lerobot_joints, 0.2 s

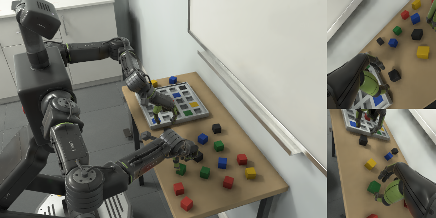R joints 60 93 -69 116 100 -46 -21, 393 -363 814, 0 0 -100, 77 63 0, 37, tips 15 21 124, 23 73 125, 6 72 125, -10 40 66, -22 39 60. L joints 85 0 -90 98 49 -87 85, 430 -138 829, -1 0 -100, -97 24 1, 42, tips 15 -18 124, 24 -75 126, 7 -75 125, -10 -40 66, -22 -39 59. Torso joints 292. Base. Camera 45 -1077 1669, 30 74 -61, 92 -40 -3
{"right_j1.pos": 60.1, "right_j2.pos": 92.6, "right_j3.pos": -68.8, "right_j4.pos": 115.8, "right_j5.pos": 100.2, "right_j6.pos": -46.3, "right_j7.pos": -21.4, "right_grip.pos": 38, "right_thumb_x.pos": 15.5, "right_thumb_y.pos": 20.9, "right_thumb_z.pos": 124.4, "right_index_x.pos": 23.3, "right_index_y.pos": 72.9, "right_index_z.pos": 125.0, "right_middle_x.pos": 6.4, "right_middle_y.pos": 72.3, "right_middle_z.pos": 124.9, "right_ring_x.pos": -9.9, "right_ring_y.pos": 40.5, "right_ring_z.pos": 66.1, "right_little_x.pos": -21.5, "right_little_y.pos": 39.4, "right_little_z.pos": 59.6, "left_j1.pos": 85.2, "left_j2.pos": -0.4, "left_j3.pos": -90.0, "left_j4.pos": 98.2, "left_j5.pos": 48.6, "left_j6.pos": -87.3, "left_j7.pos": 85.1, "left_grip.pos": 43, "left_thumb_x.pos": 14.7, "left_thumb_y.pos": -18.5, "left_thumb_z.pos": 124.4, "left_index_x.pos": 24.1, "left_index_y.pos": -75.2, "left_index_z.pos": 125.7, "left_middle_x.pos": 6.5, "left_middle_y.pos": -74.9, "left_middle_z.pos": 125.5, "left_ring_x.pos": -9.7, "left_ring_y.pos": -40.0, "left_ring_z.pos": 66.1, "left_little_x.pos": -21.5, "left_little_y.pos": -38.8, "left_little_z.pos": 59.4, "t1.pos": 292.0, "forward.pos": 0.0, "left.pos": 0.0, "turn_left.pos": 0.0}

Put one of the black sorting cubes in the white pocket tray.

{"right_j1.pos": 60.1, "right_j2.pos": 92.5, "right_j3.pos": -68.8, "right_j4.pos": 115.9, "right_j5.pos": 100.1, "right_j6.pos": -46.3, "right_j7.pos": -21.4, "right_grip.pos": 38, "right_thumb_x.pos": 15.7, "right_thumb_y.pos": 21.6, "right_thumb_z.pos": 124.4, "right_index_x.pos": 23.2, "right_index_y.pos": 73.0, "right_index_z.pos": 125.0, "right_middle_x.pos": 6.4, "right_middle_y.pos": 71.6, "right_middle_z.pos": 124.8, "right_ring_x.pos": -9.9, "right_ring_y.pos": 40.6, "right_ring_z.pos": 65.7, "right_little_x.pos": -20.9, "right_little_y.pos": 39.5, "right_little_z.pos": 59.0, "left_j1.pos": 83.7, "left_j2.pos": -3.5, "left_j3.pos": -91.0, "left_j4.pos": 94.6, "left_j5.pos": 46.9, "left_j6.pos": -85.9, "left_j7.pos": 84.9, "left_grip.pos": 43, "left_thumb_x.pos": 14.5, "left_thumb_y.pos": -18.3, "left_thumb_z.pos": 124.4, "left_index_x.pos": 24.1, "left_index_y.pos": -75.2, "left_index_z.pos": 125.7, "left_middle_x.pos": 6.5, "left_middle_y.pos": -75.0, "left_middle_z.pos": 125.5, "left_ring_x.pos": -9.8, "left_ring_y.pos": -40.1, "left_ring_z.pos": 65.9, "left_little_x.pos": -21.4, "left_little_y.pos": -38.8, "left_little_z.pos": 59.5, "t1.pos": 292.0, "forward.pos": -0.2, "left.pos": -0.2, "turn_left.pos": 0.0}
